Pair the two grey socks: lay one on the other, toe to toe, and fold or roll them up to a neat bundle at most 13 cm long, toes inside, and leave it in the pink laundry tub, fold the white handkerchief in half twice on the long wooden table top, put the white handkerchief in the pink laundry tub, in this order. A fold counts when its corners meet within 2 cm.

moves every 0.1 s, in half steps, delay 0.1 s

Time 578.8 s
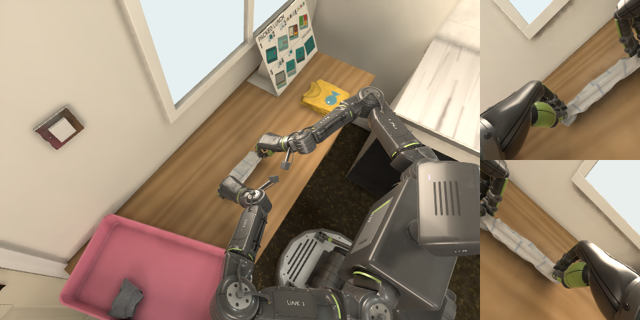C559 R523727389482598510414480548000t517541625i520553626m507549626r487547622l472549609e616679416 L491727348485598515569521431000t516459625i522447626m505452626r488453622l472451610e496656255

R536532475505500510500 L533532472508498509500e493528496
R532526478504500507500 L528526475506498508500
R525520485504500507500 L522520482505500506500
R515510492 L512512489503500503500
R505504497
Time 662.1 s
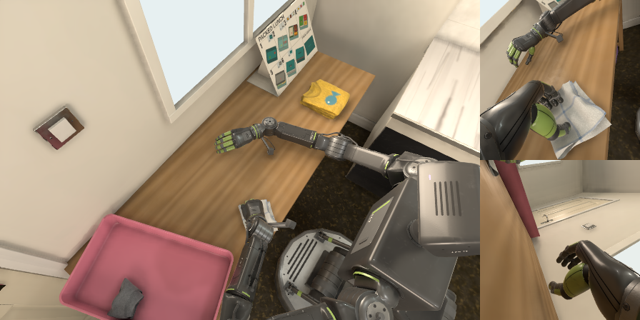C559 R481731400413550494465431437041t515519625i521575625m504575625r487575622l472577609e598719393 L514739328500600501516501401043t514482624i520424625m504424625r487424622l473422609e496666235

L498502501500456500500t501500500m499500500
L500502500498458499500
L500502500498458499500t502500501
L500502500500458500500
L500502500500458500500i501499500
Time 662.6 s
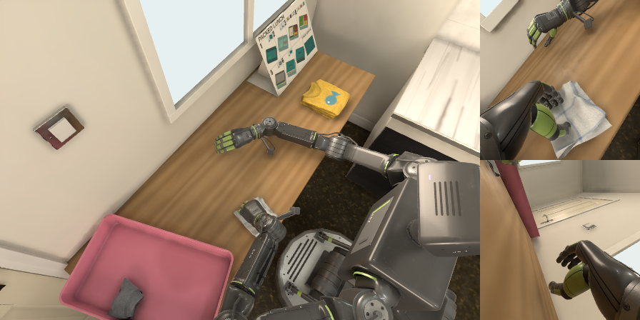C559 R481731400413550494465431437041t515519625i521575625m504575625r487575622l472577609e598719393 L513739329500600501552501415042t515482624i521425625m503424625r487424622l473422609e494670240

L502502499498458499500e496502543
L503502497498458499500m501500500
L503502497498458499500
L505502497500458500500t502500500
L504502495499458502500i499500500
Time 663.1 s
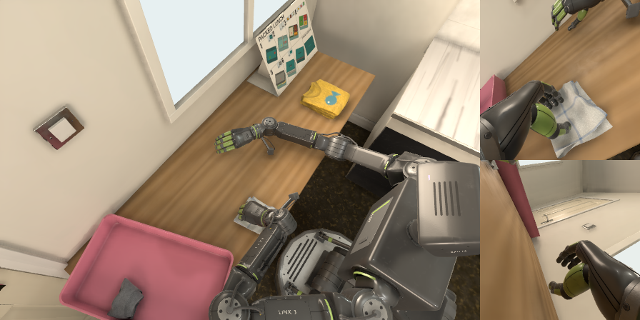C559 R481731400413550494465431437041t515519625i521575625m504575625r487575622l472577609e598719393 L513739329500600501581501441042t515482625i522424625m504424625r487424622l473422609e493671251

L504504495498460499500e503496547
L503504497498462499500
L503502497498466499500t501501500
L503502497498474499500e504502528
L503502497500486500500
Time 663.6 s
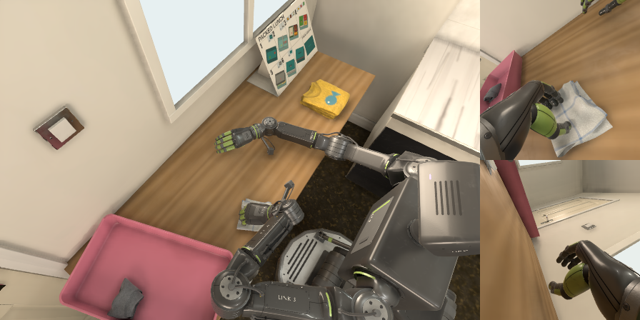C559 R481731400413550494465431437041t515519625i521575625m504575625r487575622l472577609e598719392 L513739328499600501596501473042t515481625i521424625m504424625r487424622l473422609e494672262

hold
Lm499500501
L502502499498500499500
hold
Lt500501500
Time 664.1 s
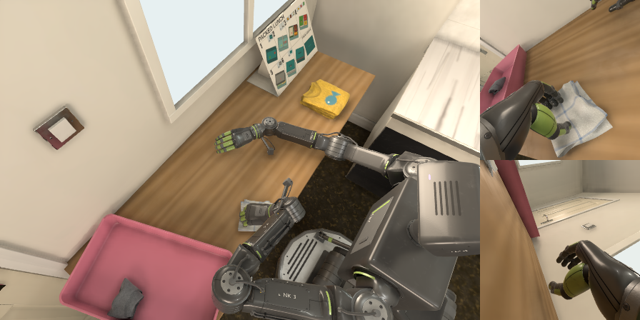C559 R481731400413550494465431437041t515519625i521575625m504575625r487575622l472577609e598719393 L513739328499600501598501479042t515482624i521425625m504424625r487424622l473422609e494671264

Le504474507
L503504497e508446515
Li501499500e515436521
Le520432525
L505504497e523436528
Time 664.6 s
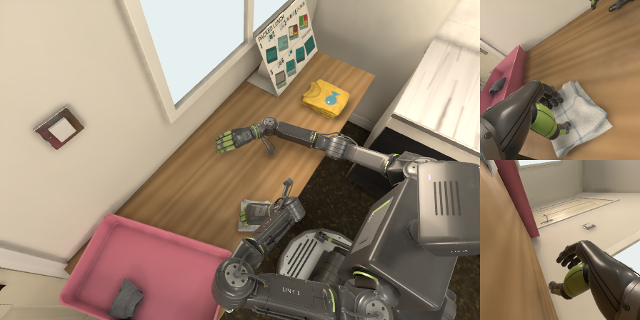C559 R481731400413550494465431437041t515519625i521575625m504575625r487575622l472577609e598719393 L513739328499600501598502479042t515482624i521424625m504424626r487424622l473422609e496662267

Lt500501500e527438529
Lm501501500e531442530
L506504495499492498500
L508504494499480498500i500501500
L511504493499472498500
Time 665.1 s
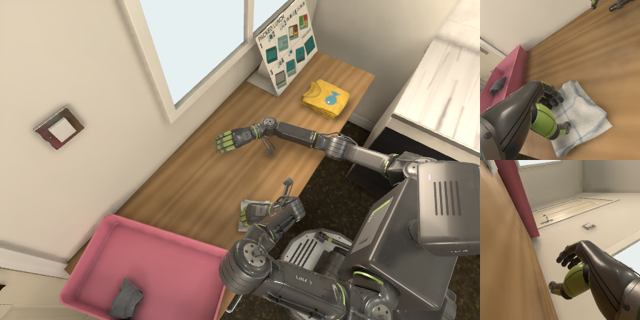C559 R481731400413550494465431437041t515519625i521575625m504575625r487575622l472577609e598719393 L513739328499600501598501482043t515482624i522424625m504424625r487424622l473422609e502647273

L511504491498466499500i499501500
L514504489498464499500
L512504489499462498500
L512504489499462498500t500502500m499500500
L512504489501462498500
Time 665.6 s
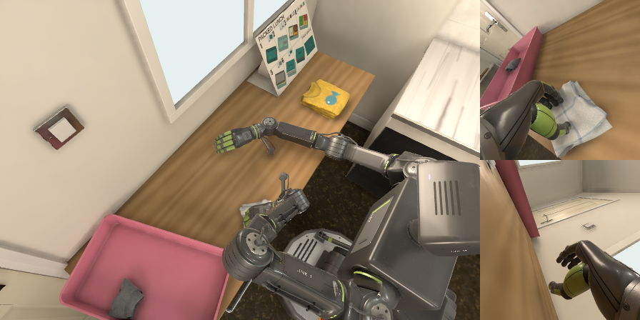C559 R481731400413550494465431437041t515519625i521575625m504575625r487575622l472577609e598719393 L515739327499600500599501513042t515482624i521425625m505425625r487424622l473422609e504649280

L516504488501464498500
L522504483499464498500
L527504479498464499500
L532504476499466498500i500499500e510502522
L534506477497472495500e553434541
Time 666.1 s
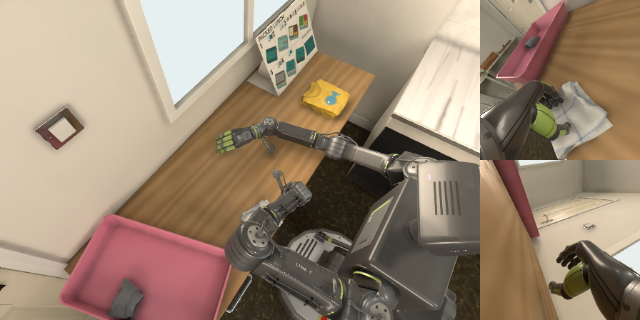C559 R481731400413550494465431437041t515519625i521575625m504575625r487575622l472577609e598719393 L519739324498600500589501546043t515483624i521425625m504425625r487424622l473422609e505652285

L529508479497480497500t500500501m500499500e612378566
L517506484498486499500m500499501e607402555
L507506490501492498500t499501500e553460526
hold
L499508496499498498500t498502500
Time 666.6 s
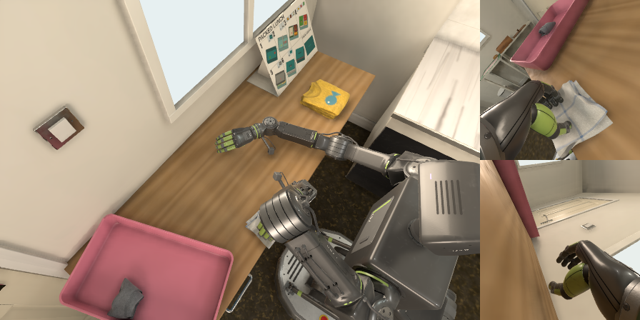C559 R481731401413549494465431437041t515519625i521575625m504575625r487575622l472577609e598719393 L524739320498600500580501560042t517481625i521424625m504424625r487424622l473422609e524632296

Lt498501500i500500501
Lt498500500m500498501
R510490501499502498500 L504496495e493504494
R524480505496506493500e540500528 L504480495m500498501e481502480
R539466508494512486500e564490546 L494458500500508500500i500499500e470498462
